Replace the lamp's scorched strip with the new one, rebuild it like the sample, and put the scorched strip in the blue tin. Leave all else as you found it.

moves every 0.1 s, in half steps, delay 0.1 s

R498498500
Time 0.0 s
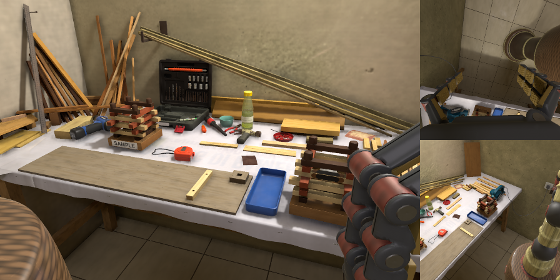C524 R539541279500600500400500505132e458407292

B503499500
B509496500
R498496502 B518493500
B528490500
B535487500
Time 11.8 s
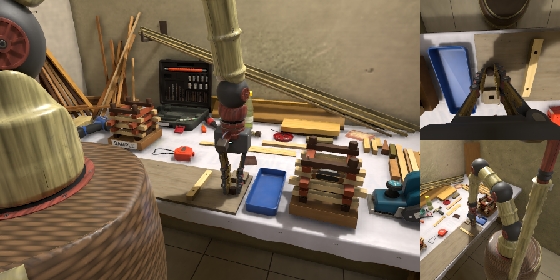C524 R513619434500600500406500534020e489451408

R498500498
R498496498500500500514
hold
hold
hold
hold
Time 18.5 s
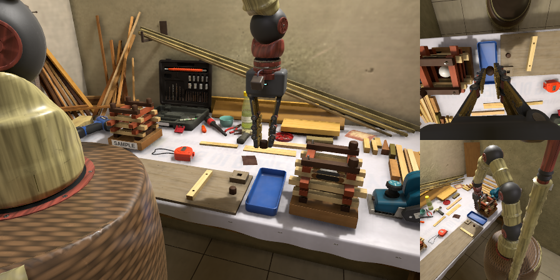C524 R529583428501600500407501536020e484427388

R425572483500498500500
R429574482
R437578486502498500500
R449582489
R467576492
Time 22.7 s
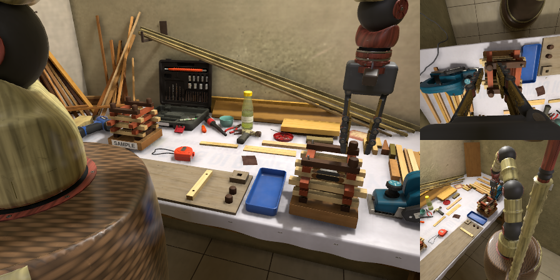C524 R580573403499600500408500540034e506435373

hold
hold
R500516498
R498532498
R496538496
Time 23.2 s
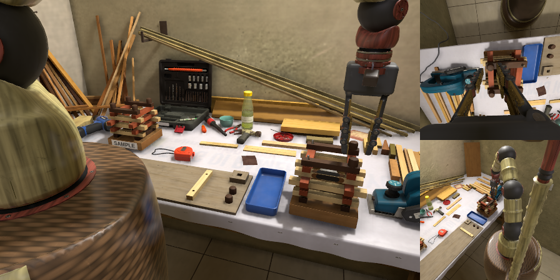C524 R580575403500600500408500540034e508436373

R498528498
R498514498
hold
hold
R496496496500500500466
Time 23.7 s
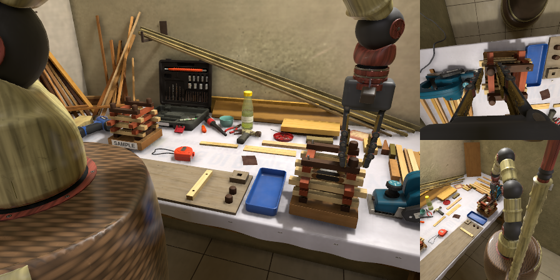C524 R580581403500600500408500540034e510439374

R498496498
hold
hold
hold
hold
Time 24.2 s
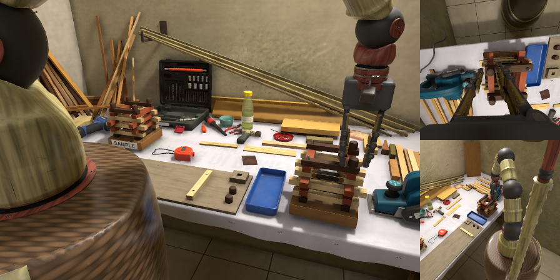C524 R581581403500600500408500540034e510439374

hold
hold
hold
hold
hold
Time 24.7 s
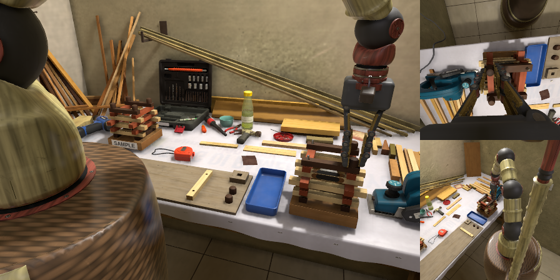C524 R580581403499600500408500540020e510439374

hold
hold
hold
R500488496
R498478498
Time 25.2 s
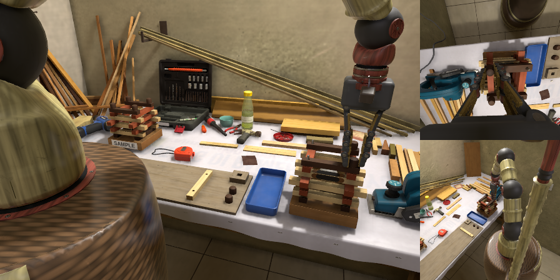C524 R580581403500600500408500540020e510439374

R494458498
R484450503
R467456512
R447470521
R428486530500498500500
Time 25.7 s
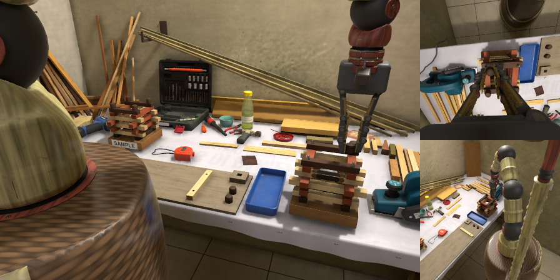C524 R574571405500600500408500540020e502431374

R414492537
R402498540500498500500
R400496540502496502500
R398496540502496502500
R400498542
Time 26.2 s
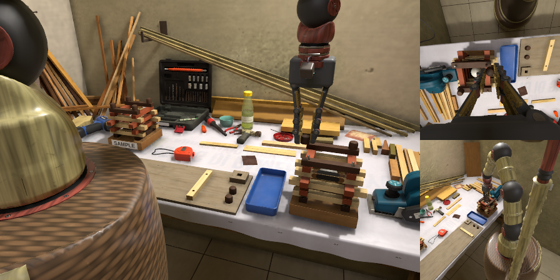C524 R552571416501600500407501538020e492425378

R400506542500498500500
R402518542
R408536538502498502500
R416552535502498502500
R422564533
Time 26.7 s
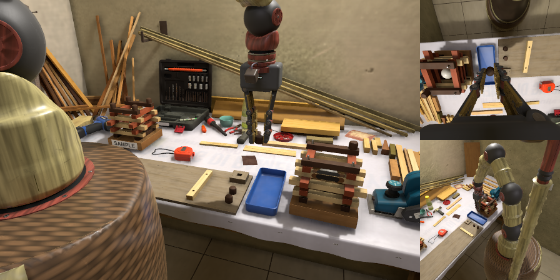C524 R525579428501600500407501536020e480424386

R424570531
R426574529502498502500
R430576528
R439580526
R449584519
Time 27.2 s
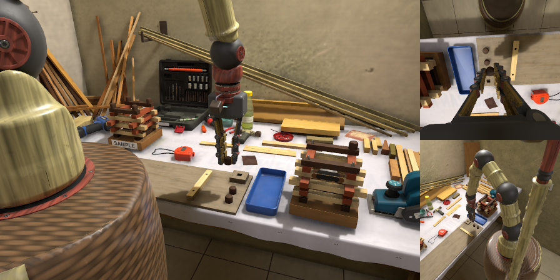C524 R507599436500600500406501535020e478435401

R465582512
R478572507
R490556503
R498540498
R500524498
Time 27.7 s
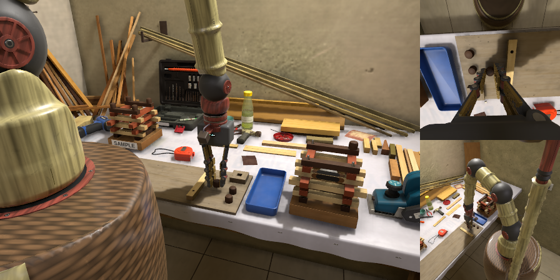C524 R501617439500600500406500535020e481448411

R500512500
hold
hold
R496498496500500500514
R496496496
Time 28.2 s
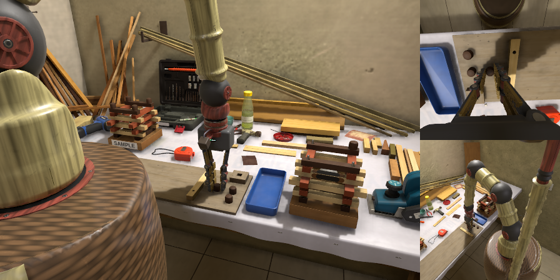C524 R502619439500600500406500535020e482450411

hold
R498494498
R498486498
R500472498
R504442498
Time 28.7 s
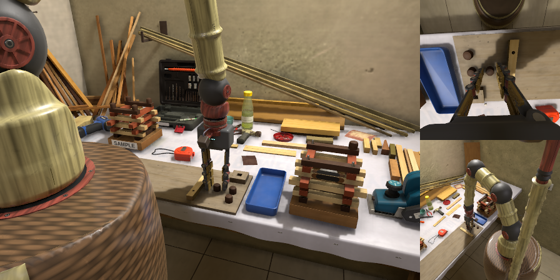C524 R501616439500600500406500535034e481448410

R510416497
R526402494
R543402489
R563406488
R575412487498502500500
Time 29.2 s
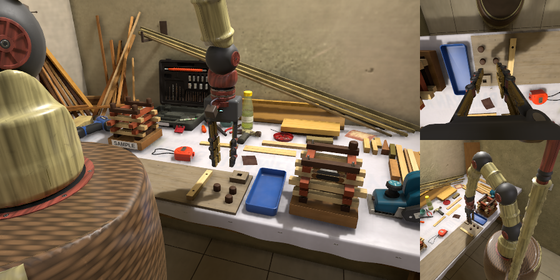C524 R510593437500600501406500535034e478431397

R583418489
R585420487498502500500
R587428485
R593436484500502498500
R599456482500504498500
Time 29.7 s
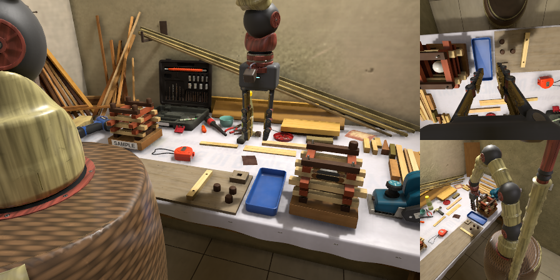C524 R534574434500600501407500537034e483425387

R605476482
R609490483
R611496483498502498500
R609496481
R607496479500502498500
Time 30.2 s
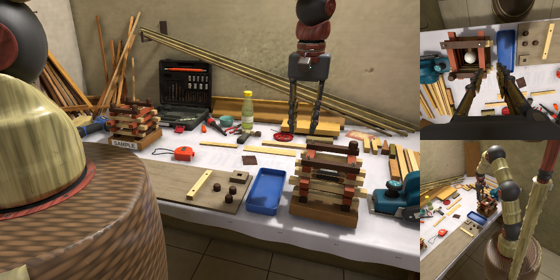C524 R564571430500600500408500539034e497433385

R601496482
R593498484500502498500
R579502487
R561506488
R536506492
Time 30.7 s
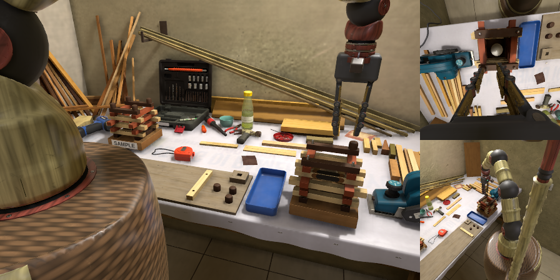C524 R587572426499600500408500540034e510444384

R518502495
hold
R500494498
hold
hold
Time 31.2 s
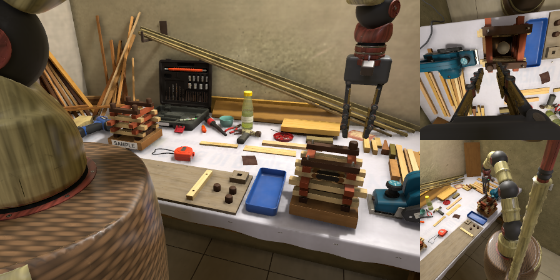C524 R590573425500600500408500540034e512445384

R500514498
R500530500
R498536498
R498528498502500500500
Re516512507
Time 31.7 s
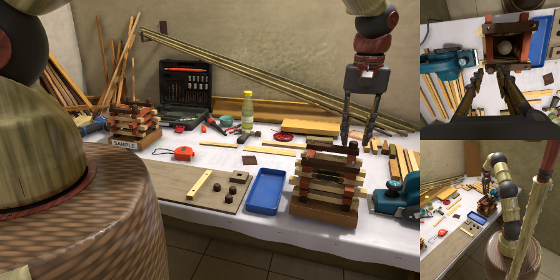C524 R591579426500600500408500540034e513449385

R496500496
hold
R496498498500500500466
hold
hold
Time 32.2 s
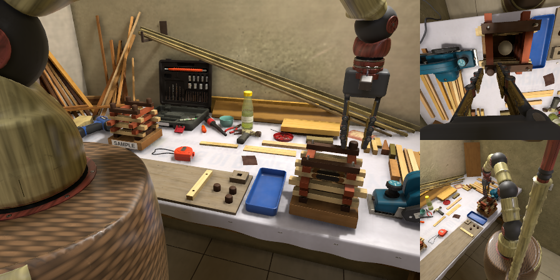C524 R590581426500600500408500540034e514449386

hold
hold
hold
hold
hold
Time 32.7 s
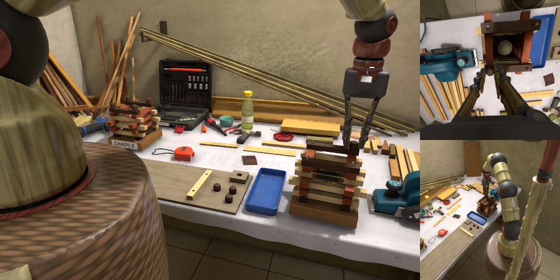C524 R590581426500600500408500540020e514449386

hold
hold
hold
hold
R498486496
R498476496
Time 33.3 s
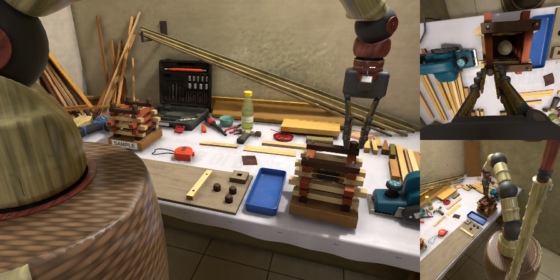C524 R590581426500600500408500540020e514449385

R490462497
R480460497
R458470501
R436486502
R414494501
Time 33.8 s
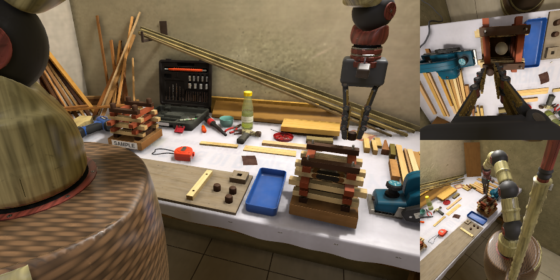C524 R585574426500600500408500540020e508441384

R400494502500498500500
R390496501
R386496501500496502500
R386498501
R388498501500498502500
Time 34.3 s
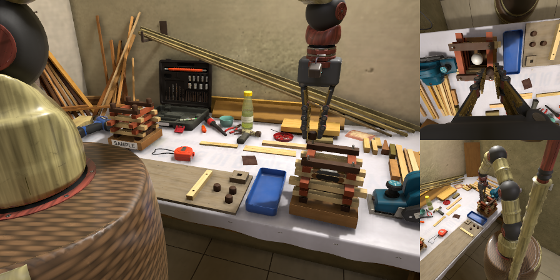C524 R557573427501600500408501538020e493429384

R388498501500498502500
R388502501500496502500
R390518501
R394534500
R402554500
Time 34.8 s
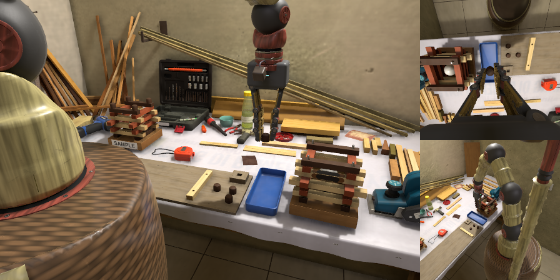C524 R528576428501600500407501536020e479423386

R412564501500498502500
R416574501
R420578501
R428584500
R440588498
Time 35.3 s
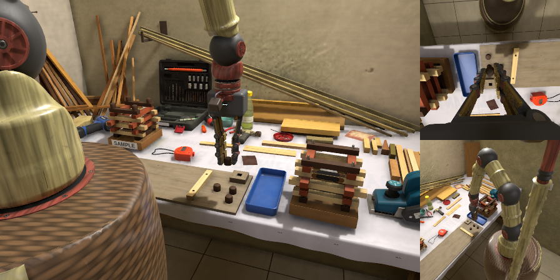C524 R505596429500600499406500535020e477432397

R460582498
R476574497
R490558499
R496542498
R498522498
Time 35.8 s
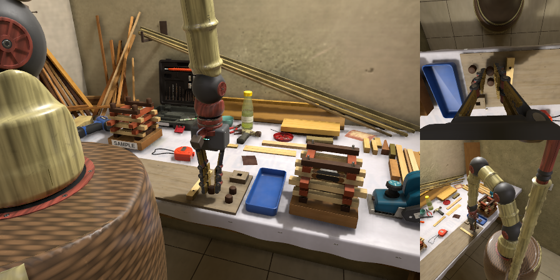C524 R498616429500600500406500535020e481446407

R498512496
hold
R498500498
hold
hold
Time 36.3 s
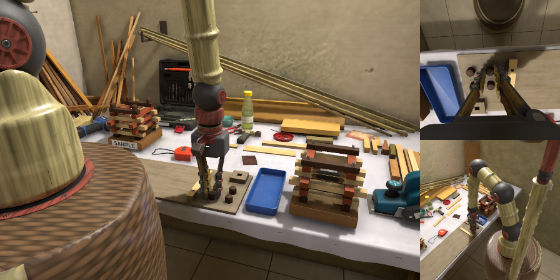C524 R498618429500600500406500535020e482448408

R498498498500500500514
R498496498
Re505496516
R498494498
R498486498
R500474498500498498511
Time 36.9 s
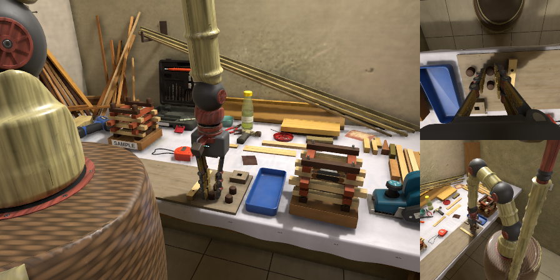C524 R498618429500600500406500535028e482447408

R500448498500496498500
R502424496500492500500
R510406495500480500500
R517402491500470500500
R529402488500466500500
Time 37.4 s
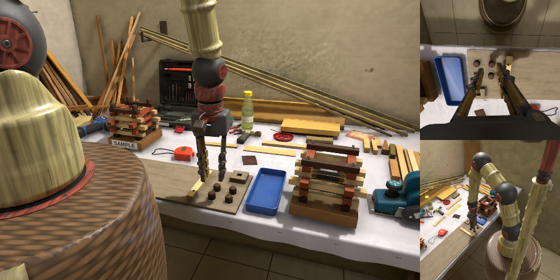C524 R500598428501600500402501522033e476431398

R543404485498464500500
R555408483498464500500
R563414482498464500500
R569432480498464500500
R575452477500464500500
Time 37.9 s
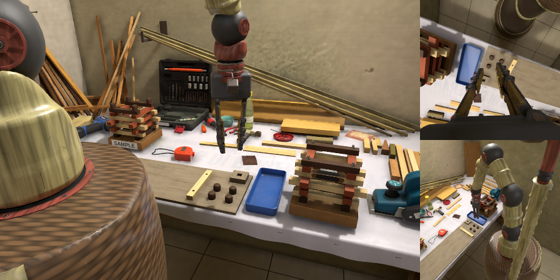C524 R515576424501600500401501489033e474419383

R577476475498462500500
R577490475498462498500
R575496475500462498500
R575496475500464500500
R577496475500464498500
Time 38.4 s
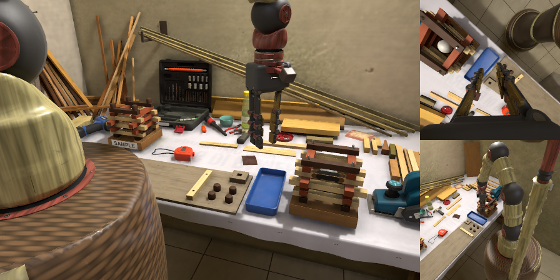C524 R533573418500600501409500459033e481420380

R575498475500462498500
R573496476500462498500
R573496476500464498500
R571496478500464498500
R565496480500464498500
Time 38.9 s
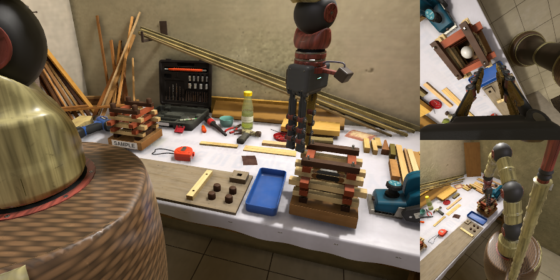C524 R556574412499600501430500428033e494426377

R555498481500464498500
R545502483500464498500
R535504488500468498500
R525506490500472498500
R514504493500480498500
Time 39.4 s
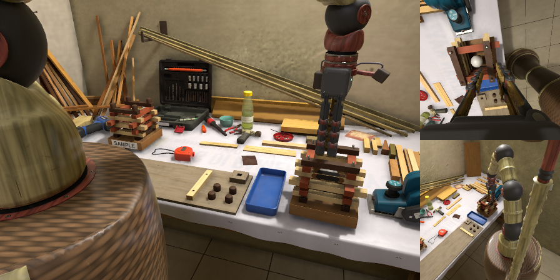C524 R567575408500600500453500412033e500430376

R506500496500490498500
R502496498500496498500
hold
hold
R496518498500500500500
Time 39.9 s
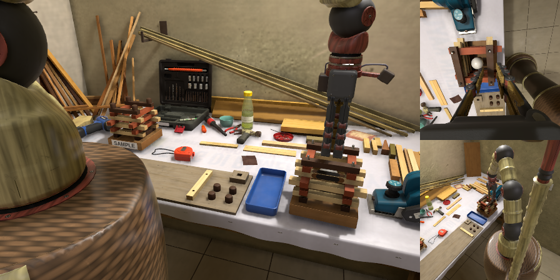C524 R569576408500600500460500408033e501431375

R496538496
R498544496
R498534498
R496518498500500500500
hold
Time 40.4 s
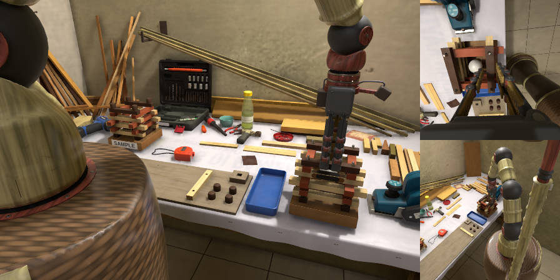C524 R569585408500600500460500408033e505437377

hold
R498494496500500500467
R498496498
hold
hold
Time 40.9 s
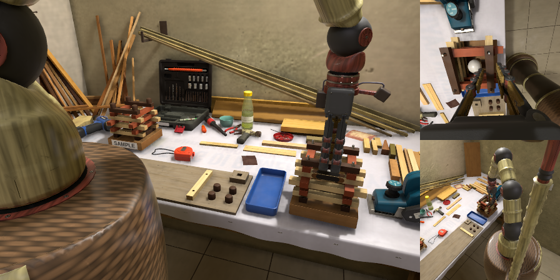C524 R569585408500600500460500408033e505437378

hold
hold
hold
hold
hold
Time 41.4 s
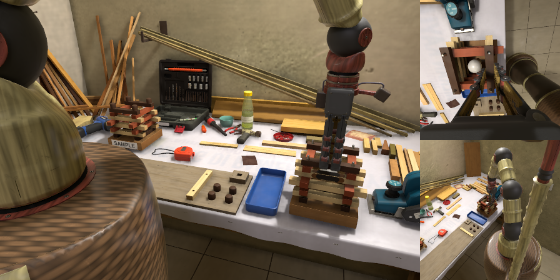C524 R569585408500600500460500408019e505437377

hold
hold
hold
R498488498
R498476498
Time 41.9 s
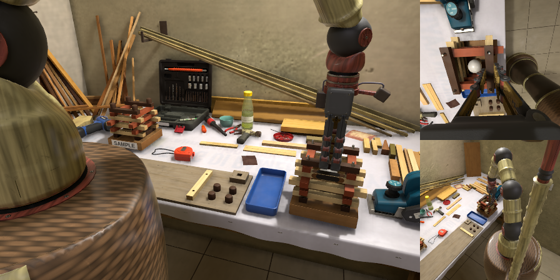C524 R569584408500600500460500408019e505437377

R498458498
R494446498
R480450503
R464466508
R443482517
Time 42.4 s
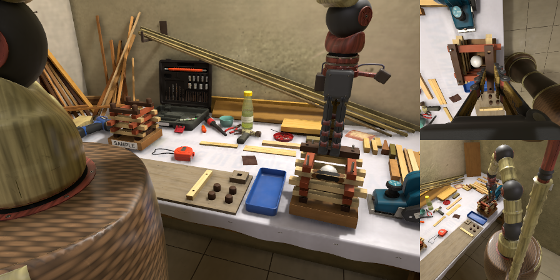C524 R565574409500600500460500408019e499430376

R421492523
R402498530
R394498532502498500500
R390496533
R390496531500498502500
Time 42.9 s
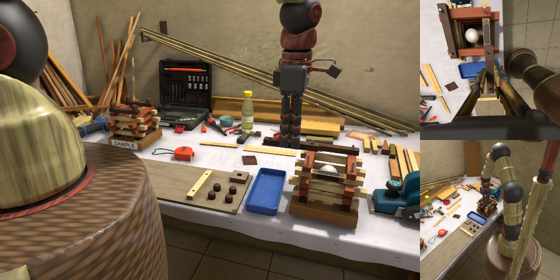C524 R540574417501600500461500408019e485423379

R390496533500498502500
R390498535
R390496535502498502500
R390496533
R390498533500498502500
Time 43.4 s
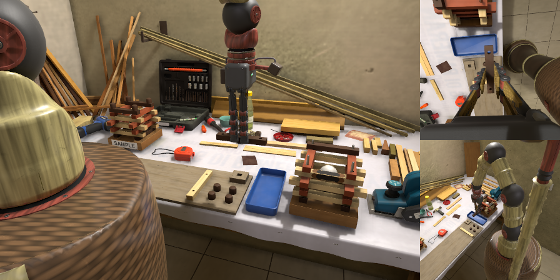C524 R511574427501600500462500407019e470418383

R390498535500498502500
R390496535
R390496535502498502500
R390498533
R388498533
